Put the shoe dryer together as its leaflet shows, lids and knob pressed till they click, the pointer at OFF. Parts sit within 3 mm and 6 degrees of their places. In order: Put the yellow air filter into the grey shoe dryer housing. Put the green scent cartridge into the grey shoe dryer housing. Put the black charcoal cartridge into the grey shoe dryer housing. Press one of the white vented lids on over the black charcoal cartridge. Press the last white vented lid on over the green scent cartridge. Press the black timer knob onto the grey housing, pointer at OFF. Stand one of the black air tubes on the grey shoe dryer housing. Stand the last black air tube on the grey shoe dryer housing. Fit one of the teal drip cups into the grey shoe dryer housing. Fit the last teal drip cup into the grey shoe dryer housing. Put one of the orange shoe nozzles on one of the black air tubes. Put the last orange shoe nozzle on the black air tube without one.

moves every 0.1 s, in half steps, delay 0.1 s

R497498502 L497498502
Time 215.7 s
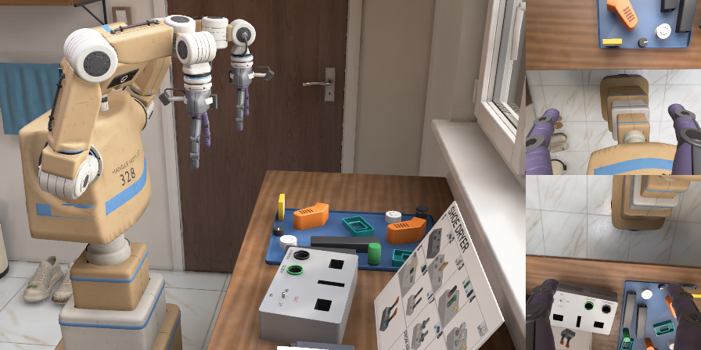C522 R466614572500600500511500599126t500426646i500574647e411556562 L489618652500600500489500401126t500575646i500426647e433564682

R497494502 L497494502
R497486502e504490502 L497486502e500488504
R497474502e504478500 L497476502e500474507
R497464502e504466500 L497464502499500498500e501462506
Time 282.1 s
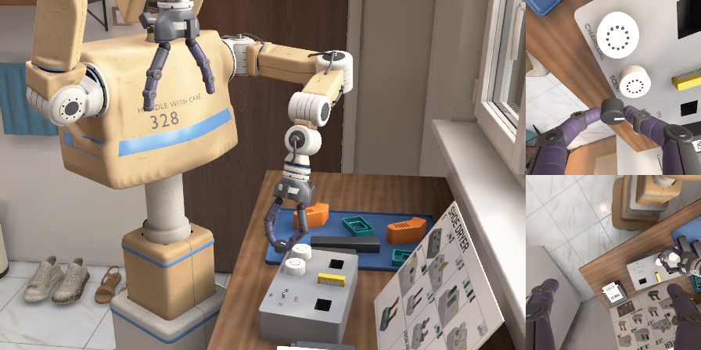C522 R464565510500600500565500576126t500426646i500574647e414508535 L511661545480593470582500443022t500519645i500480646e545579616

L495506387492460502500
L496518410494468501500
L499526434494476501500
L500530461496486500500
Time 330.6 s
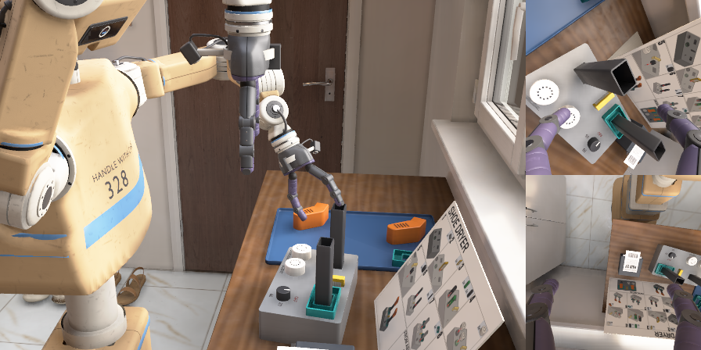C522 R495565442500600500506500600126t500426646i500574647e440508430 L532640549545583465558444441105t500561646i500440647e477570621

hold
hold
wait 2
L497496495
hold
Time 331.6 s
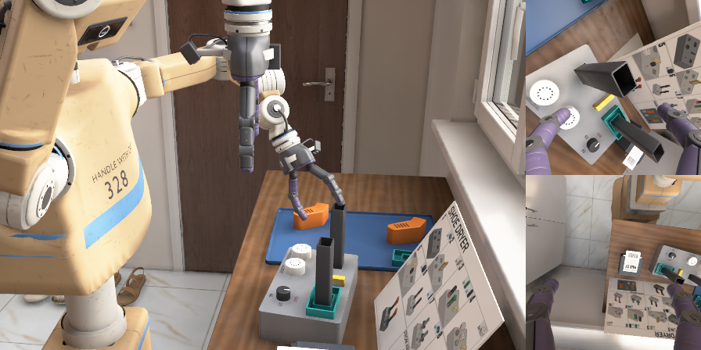C522 R495565442500600500506500600126t500426646i500574647e440508430 L532640548545583466559444441105t500561646i500440647e478570620

B500504496
B499512489
B498521481
B498529472
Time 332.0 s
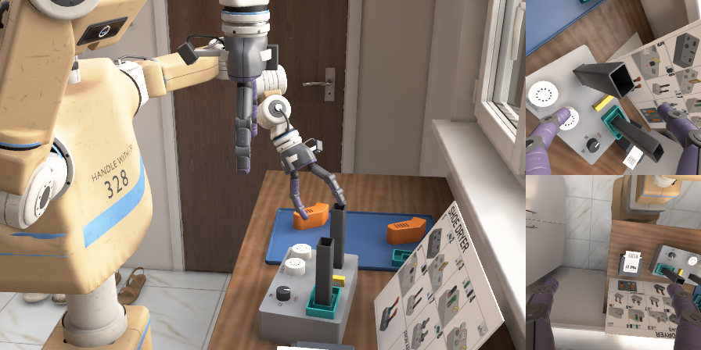C522 R493565442500600500508500600126t500426646i500574647e439508432 L533639548544583465557444440105t500561646i500440647e479570622

B498537465
B498544459
B498550453
B498556448
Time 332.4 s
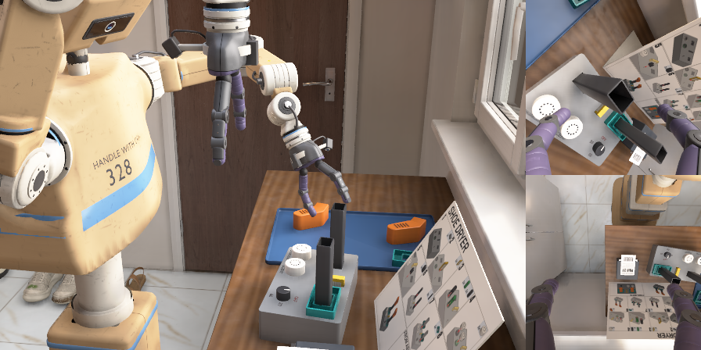C522 R487565451500600500519500598126t500426646i500574647e432508445 L537639552540583460551444434105t500561646i500440647e491570630

B498561444
B498564441
B498565439
B498564440
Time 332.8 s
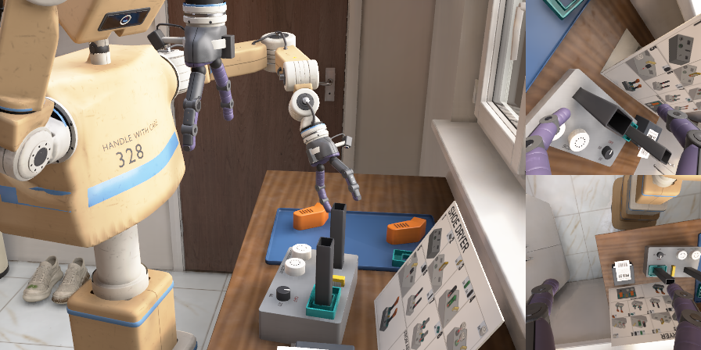C522 R479565465500600500535500594126t500426646i500574647e424508468 L546639557533583454539444427105t500561646i500440647e512570640

B498563441
B498562441
B498559444
B498556449
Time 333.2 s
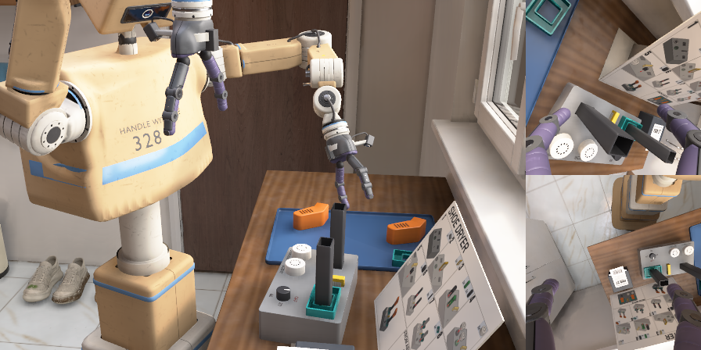C522 R473565481500600500551500586126t500426646i500574647e420508492 L555639559524583449526444421105t500561646i500440647e536570647

B498549455
B498543460
B498536466
B499527475
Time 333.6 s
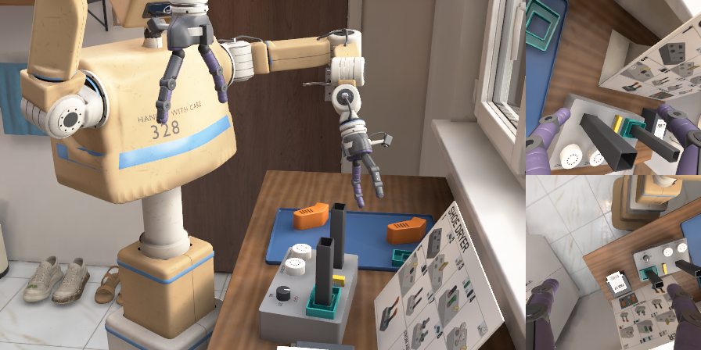C522 R471565494500600500561500579126t500426646i500574647e419508513 L562640561517583446515444419105t500561646i500440647e556570650

B499519483
B499509491
hold
hold
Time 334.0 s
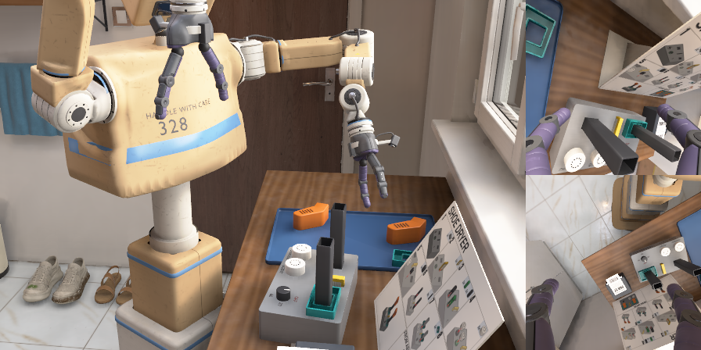C522 R470565498500600500565500576126t500426646i500574647e420508521 L564640561515583446512444418105t500561646i500440647e564570650

hold
hold
hold
hold
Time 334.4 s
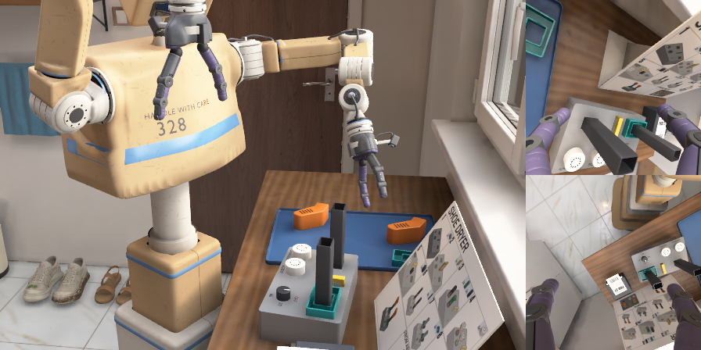C522 R470565497500600500565500576126t500426646i500574647e420508521 L564639561515583446512444418105t500561646i500440647e564570651

hold
L497496502t500501500i500498500
L501490513500496504500t500502500i500497500
L510488529499490510500
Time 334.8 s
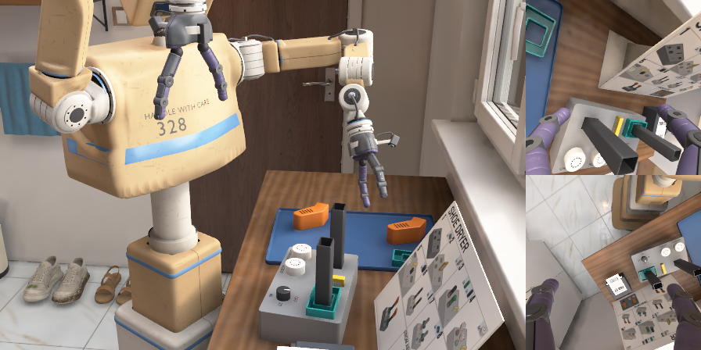C522 R470565497500600500565500576126t500426646i500574647e420508521 L564639561515583446512444418106t500561646i500439647e564570651

L529508543499478522500
L548532551500468532500t500501500
L557550550501460541500
L560560544501456546500
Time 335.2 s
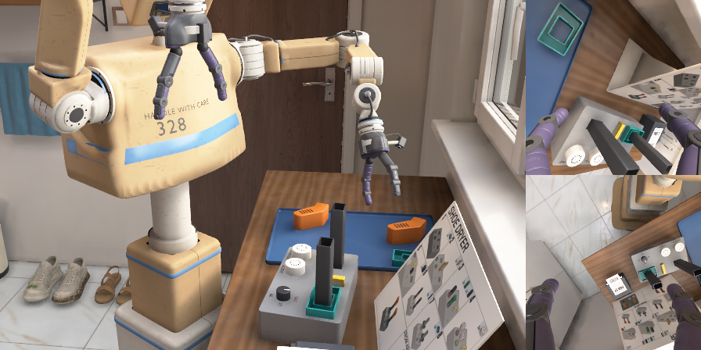C522 R470565498500600500565500576126t500426646i500574647e420508521 L572643570509585448537448423110t500563646i500437647e563572659

L558566540504454546500
L555566535505454545500
L554570534507452544500
L553576532511450542500
